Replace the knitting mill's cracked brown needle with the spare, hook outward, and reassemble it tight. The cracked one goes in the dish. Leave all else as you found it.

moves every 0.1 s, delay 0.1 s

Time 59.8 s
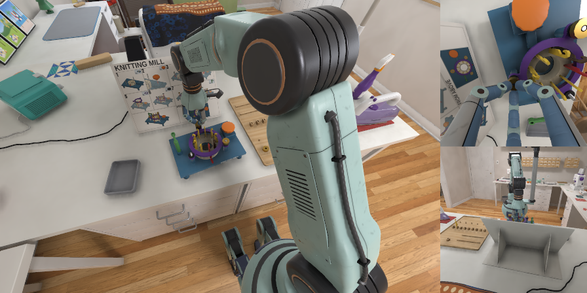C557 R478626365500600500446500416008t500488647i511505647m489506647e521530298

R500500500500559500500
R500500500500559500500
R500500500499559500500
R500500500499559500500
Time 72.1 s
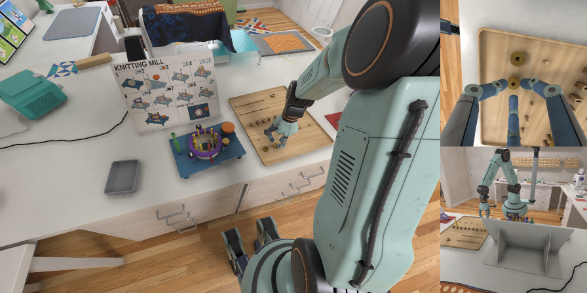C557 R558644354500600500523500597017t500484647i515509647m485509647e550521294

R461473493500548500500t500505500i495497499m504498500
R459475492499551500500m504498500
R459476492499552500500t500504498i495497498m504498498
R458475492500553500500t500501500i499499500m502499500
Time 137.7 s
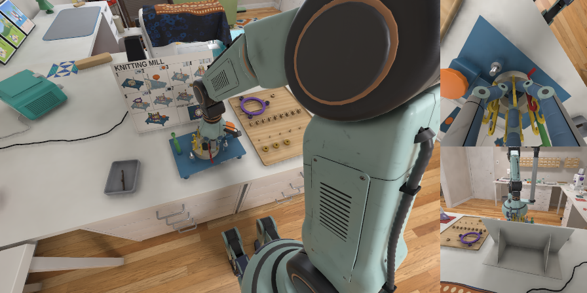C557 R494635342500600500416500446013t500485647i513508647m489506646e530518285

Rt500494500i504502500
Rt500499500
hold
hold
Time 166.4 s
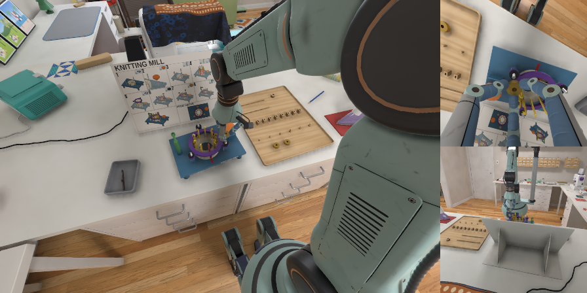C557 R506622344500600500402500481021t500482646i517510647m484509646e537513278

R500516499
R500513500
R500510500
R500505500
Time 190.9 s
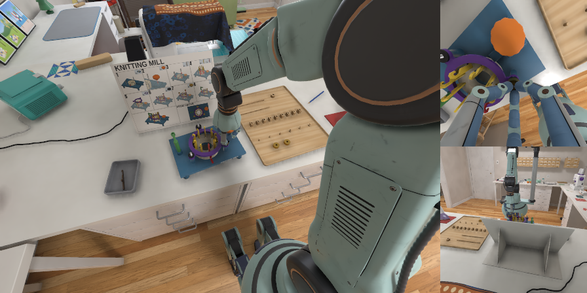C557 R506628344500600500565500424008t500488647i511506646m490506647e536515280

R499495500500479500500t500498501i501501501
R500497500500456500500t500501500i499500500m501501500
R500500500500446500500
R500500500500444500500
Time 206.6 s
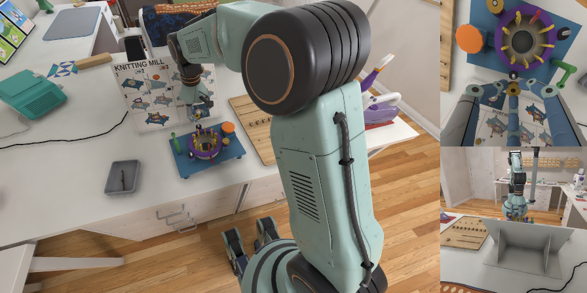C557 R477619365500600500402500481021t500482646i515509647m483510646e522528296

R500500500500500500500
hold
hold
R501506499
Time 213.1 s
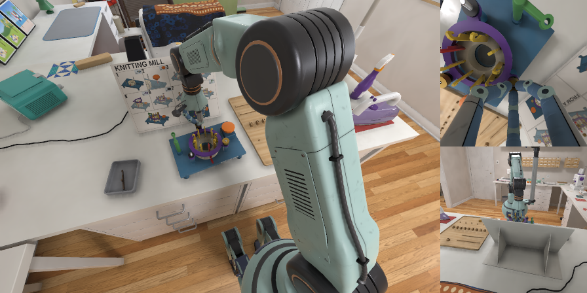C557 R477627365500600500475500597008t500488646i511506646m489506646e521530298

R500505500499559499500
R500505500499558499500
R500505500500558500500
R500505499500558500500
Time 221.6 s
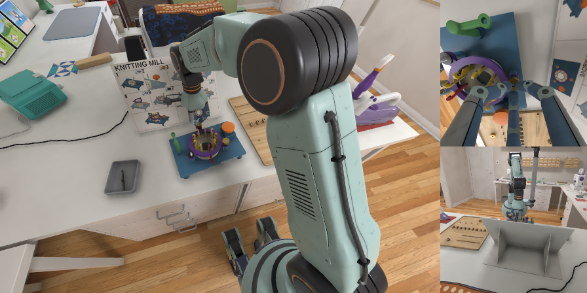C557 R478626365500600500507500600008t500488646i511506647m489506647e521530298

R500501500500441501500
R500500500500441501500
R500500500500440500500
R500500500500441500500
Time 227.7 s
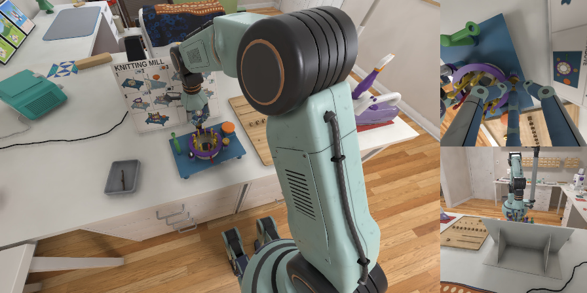C557 R477626365500600500516500599008t500488647i510506646m489505646e521530298

R500500500500446500500
R500500500500446500500
R500500500500445500500
R500500500500445500500
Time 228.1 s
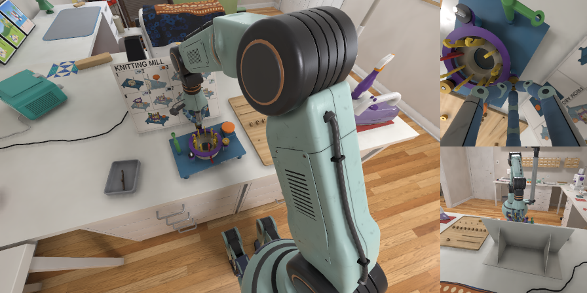C557 R478626365500600501447500585008t500488647i510506646m489505646e521530298

R500500500499446500500
R500500500499446500500
R500500500500446501500
R500500500500446501500
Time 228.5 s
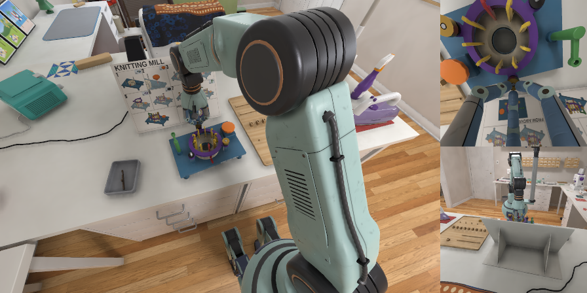C557 R478626365500600500402500519008t500488647i510506646m489505646e521530298

R500500500500446500500
R500501500500449500500
R500505500500468500500
R501508500
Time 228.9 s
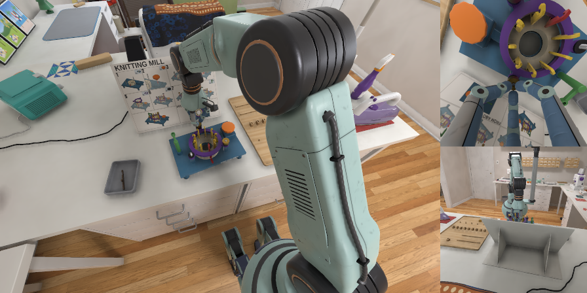C557 R477627365500600500415500447008t500488647i510506646m489505646e521530298

R500506500
hold
hold
R500504500500523500500i500500501m500501501
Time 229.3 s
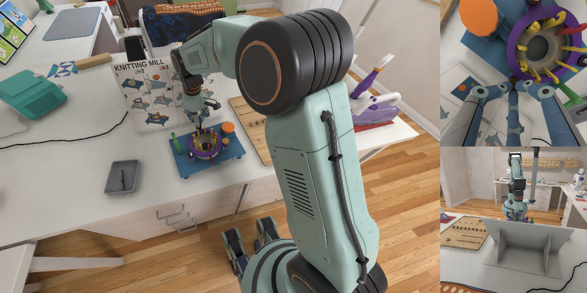C557 R478628365500600500415500447007t500489646i510506646m490506646e520530298

R500504500500546500500
R500504499500554500500t500499501
R500505500500555500500
R500505500499556500500
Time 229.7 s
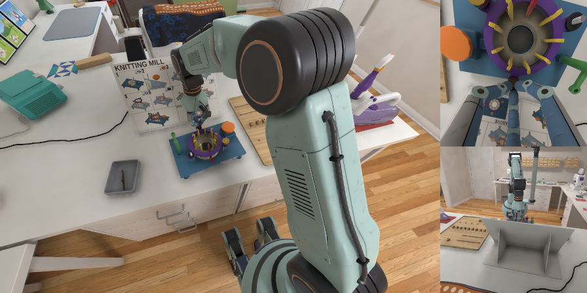C557 R478628365500600501401500513007t500489646i510505646m490506646e520530298

R499505500499556500500t500498501i500502501
R499505500499555500500
R499505500500556500500
R499505500500556499500
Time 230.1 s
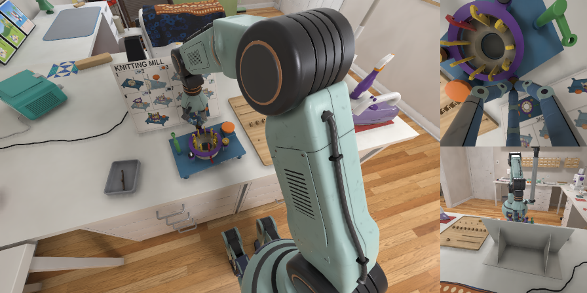C557 R478628365500600500442500581007t500488647i510505647m490506646e520530298

R499505500500555499500i501503501
R499505500500555500500
R499505500500555500500
R499505500500556500500
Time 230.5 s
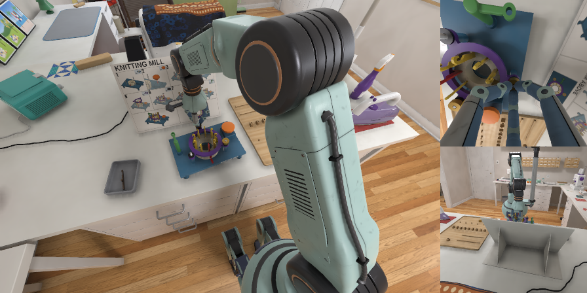C557 R478628365501600500530500596007t500488646i510505646m490506646e520530298

R499505500500556500500t500498501i501504501
R499505500500555500500
R499505501500556500500m499501501
R499505501500555500500
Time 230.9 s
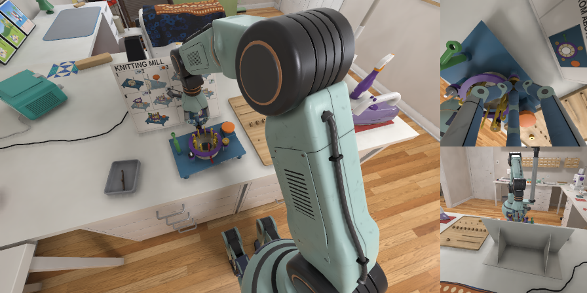C557 R478628365500600500585500553007t500489646i510506646m490506647e520530298

R499505501500556500500t500497501
R500505501500556500500i502503501
R500505501500555500500
R500505501500555500500
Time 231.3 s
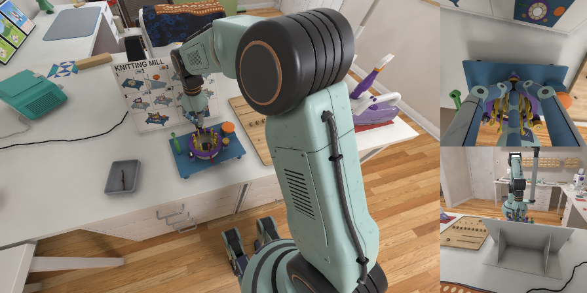C557 R478628365500600500594500465008t500488646i510506646m490507646e520530298

R500504501500552500500
R500500500500534500500
R499496500500509499500m498499501
R499495500500480500500t500501500m498499501
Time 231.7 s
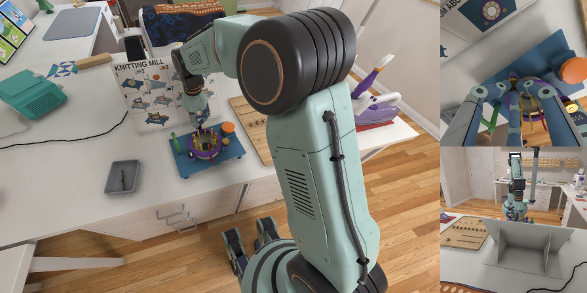C557 R477627365500600500577500436011t500486647i511509647m489507647e521530298

R500497500500457500500i500498500m500499500
R501499500500447500500t500502499i499498499
R500500500500444500500i499498499m501500499
R500500500500445501500
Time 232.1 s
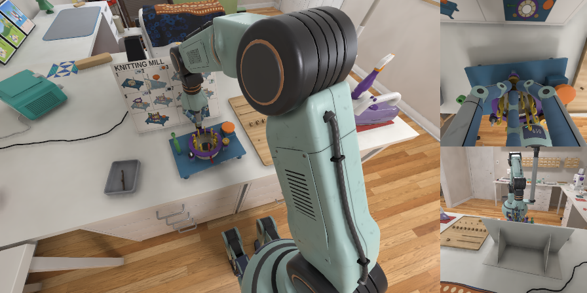C557 R478626365500600500600500500009t500488647i511507647m489506647e521530298

R500500500500445501500
R500500501500445500500
R500500501500445500500
R500500500500445500500
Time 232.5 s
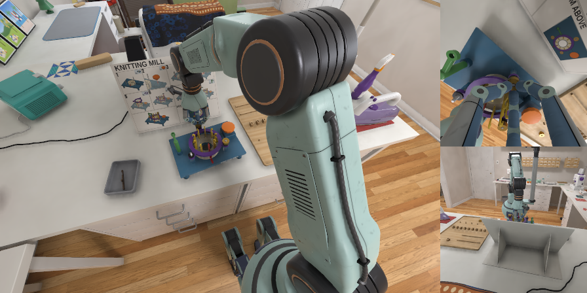C557 R478626365500600500568500574008t500488646i511507646m490506647e521530298

R500500499500445500500
R500500500500445501500
R500500500500444501500
R500500500500445500500
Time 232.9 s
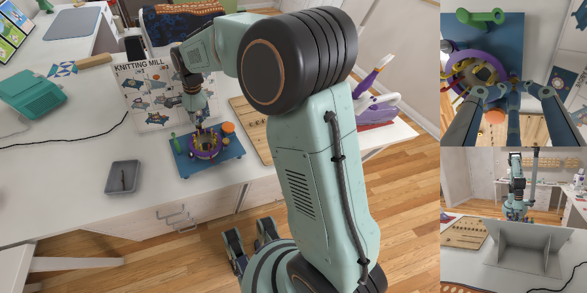C557 R478626365500600500491500600008t500488646i511507646m490506647e521530298

R500500500500445500500
R500501500500445500500
R500500500500445500500
R500500500500445500500
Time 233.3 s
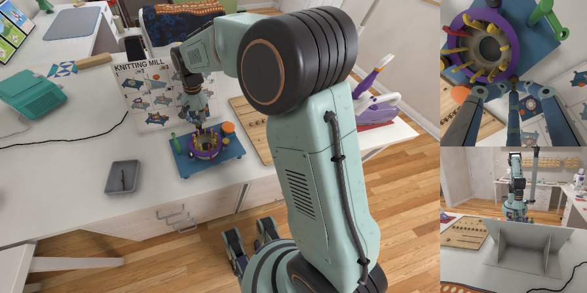C557 R478626365500600500421500561008t500488646i511507646m490506647e521530298

R500500500500444500500
R500500500500445500500
R500501500500449500500
R500505500500468500500
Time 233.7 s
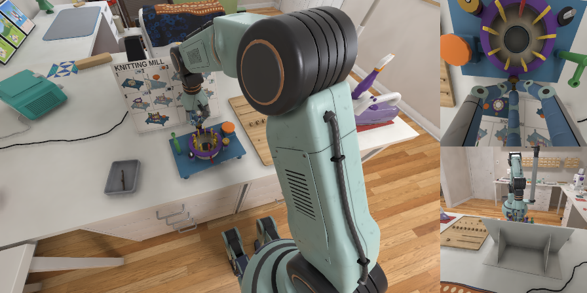C557 R478627365500600500402500478008t500488646i511507646m490506647e521530298

R500509500500493500500
R500507500500523500500
R500504500500546500500
R500504500499556500500t500499501m499499501
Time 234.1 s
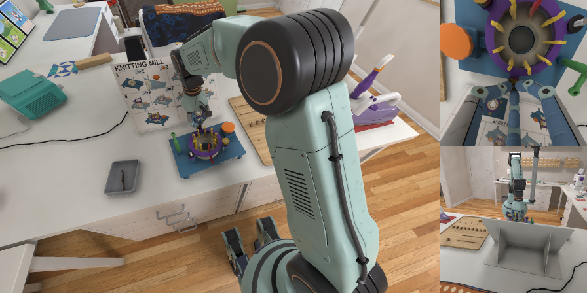C557 R477628365500600501400500508007t500489646i511505646m491507646e520530298

R500504500499559500500i499501501m498498501
R500504500499559499500
R501504499500559499500t500498501m496497501
R501504500500559499500t500498501i499502501m496497501
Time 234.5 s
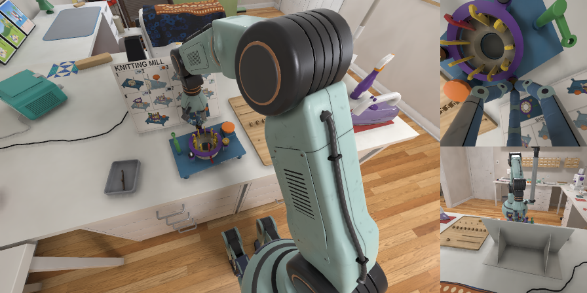C557 R477628365500600500442500581007t500489646i512503646m491506646e520530298

R501505500500559500500i498504501
R501505501500559500500i498505501m497499501
R501503501499555500500
R501499500499535500500t500501500i499507502
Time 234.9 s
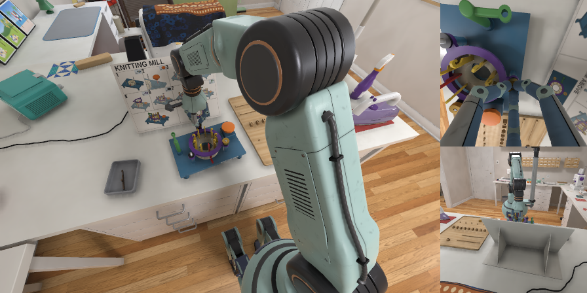C557 R477628365499600500528500596007t500487647i510504646m490505646e521530298

R501495500500514499500
R501495500i500504501
Ri501499500m501501500
Ri501497499
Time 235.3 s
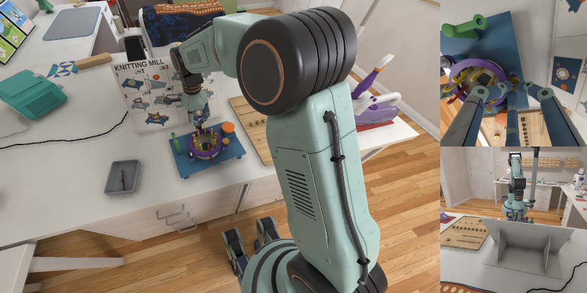C557 R478627365500600500534500594009t500488647i509509648m488505647e521530298

Rm502501499
R500499500t500495499i505501499m497503499
R500494500t500486500i513507500m489508500
R500490500t500487500
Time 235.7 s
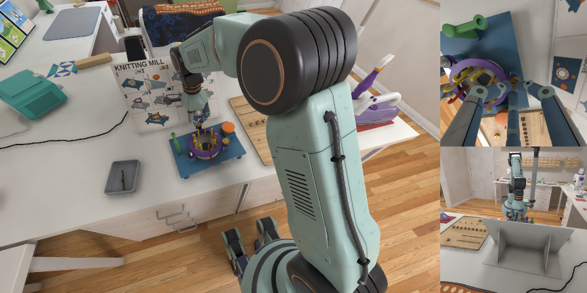C557 R478625365500600500534500594018t500482647i514508646m485508646e521529297

R500492500
R499498500
R499507500
R500513500
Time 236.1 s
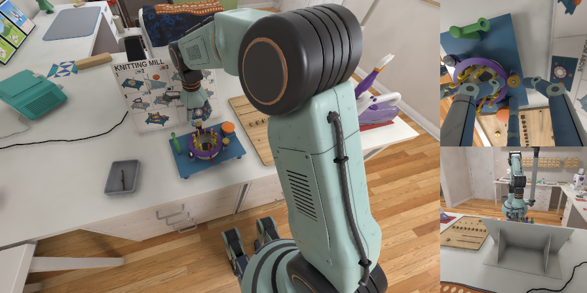C557 R477625365500600500534500594036t500474647i523513647m478513647e521529297

R501513500
R500511500
R500509500
R500507500
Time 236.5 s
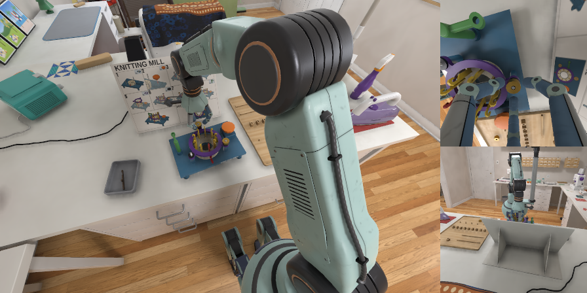C557 R478630365500600500534500594036t500474647i523513647m478513647e520531299

R500504500
hold
hold
Rt500506500i495497500m505497500
hold
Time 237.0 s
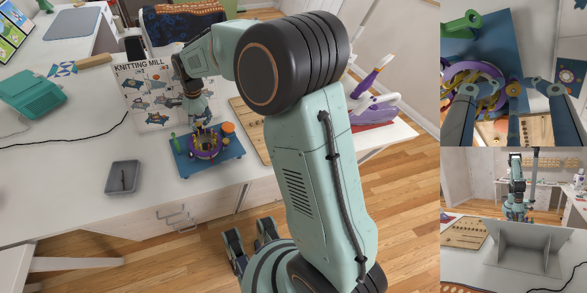C557 R478631365500600500534500594034t500475647i522513647m479513647e520531299

Rt500506500i495497500m505497500
Rt500506500i495497500m505497500
Rt500506500i495497500m503498500
Rt500504498i495497498m505497498
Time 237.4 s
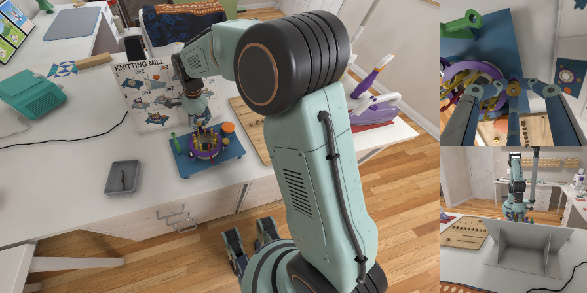C557 R477631365500600500534500594023t500481648i517510648m483511648e520531299

Rt500509495i488493493m513492493
Rt500515492i481489488m520488488
Rt500517491i480488487m521487486
Rm521488487
hold
Rm520488488
Rm520487488
R500499500500503500500
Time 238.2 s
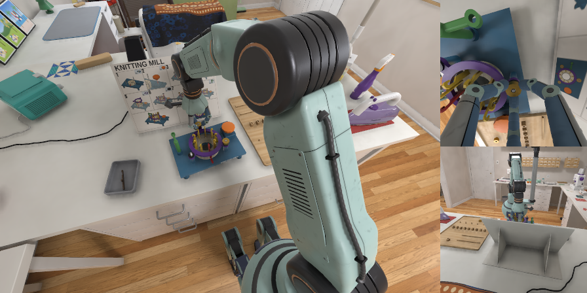C557 R478631365500600500534500594020t500482646i516510646m484510647e520531299

R500499500500518500500
R500499500500534500500
R500499500500538500500
R500499500500534500500m517485488
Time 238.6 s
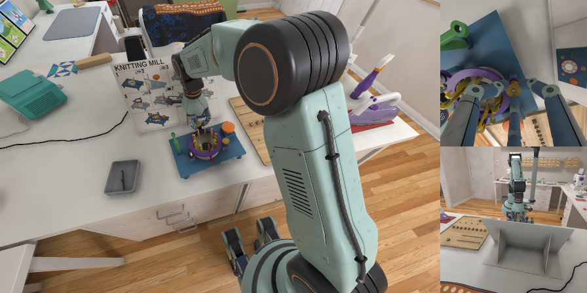C557 R478631365500600500568500573020t500482646i517508646m486512646e520531299

R499499501500521500500
R499499501i478492488m516483488
hold
hold
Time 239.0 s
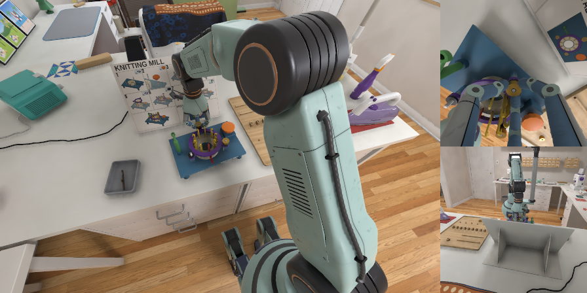C557 R478631365500600500581500559020t500482646i517508646m486512646e520531299

Rt500508496i488496495m508491495
Rt500499500i500499500m501500500
Rt500498500i502501500m498501500
Rt500496500i504502500m497502500
R500500500t500495499i504503499m496501499
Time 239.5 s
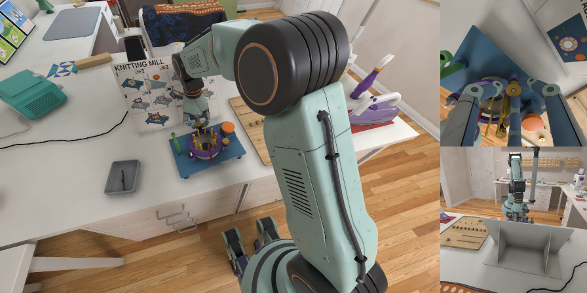C557 R478631365500600500581500559025t500480647i519508647m484514647e520531299

Rt500496500i502503500m495500499
Rt500498500m496499500
Rm498499500
Ri500501500m499499500
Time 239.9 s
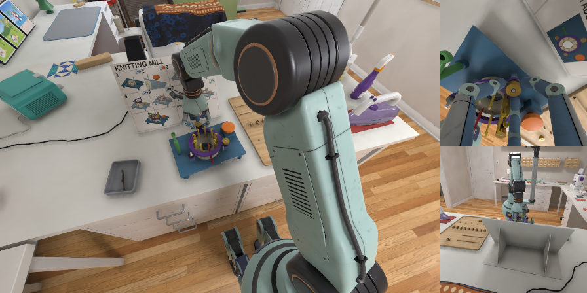C557 R478631365500600500581500559033t500475646i521512647m479513646e520531299

hold
hold
R500488500t500496500i504503500m496502500
R502475500
R512468499500496500500i503502500
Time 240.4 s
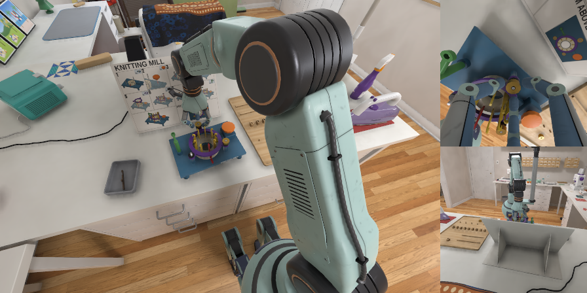C557 R478625365500600500581500559039t500472646i524514647m476514646e521529297

R525471498500490500500
R541483498500484500500
R553497498500480500500
R558505497500478500500
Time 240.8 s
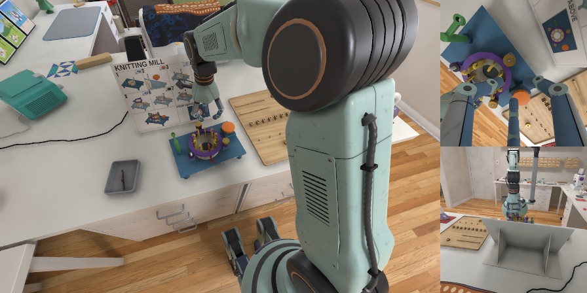C557 R494618364500600501566500575041t500471646i525515647m475515646e530522292

R558508497500477500500
R557511497500477499500
R557514497500477499500
R556516497500478499500
